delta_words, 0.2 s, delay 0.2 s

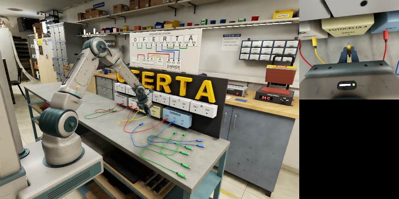R 1 442 1091, 30 90 32, 74 0 -67, 11. Base. Camera 1363, 1 29 96, 100 -2 0

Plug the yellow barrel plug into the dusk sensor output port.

R right 8 down 7 away 9 tipaway 0 close 11 B500500500
